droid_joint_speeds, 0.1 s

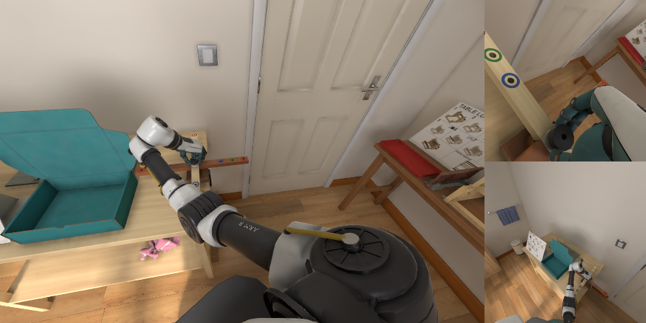R joints 54 -9 52 -44 -107 91, 600 -253 105, 0 0 -100, -10 -100 0, 25, tips 14 26 124, 24 66 126, 6 65 125, -10 42 56, -22 42 50. Torso joints 319. Base. Head -40 42. Camera 83 -55 622, 53 -48 -70, -64 -77 4

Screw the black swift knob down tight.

[0.01, -0.01, -0.03, -0.02, -0.01, 0.06, 0.90, 0.000, 0.000, 0.000, 0.000, 0.000, 0.000, 0.000, 0.000, 0.000, 0.000, 0.000, 0.000, 0.000, 0.000, 0.000, 0.000, 0.000, 0.000, 0.00, 0.00, 0.00]
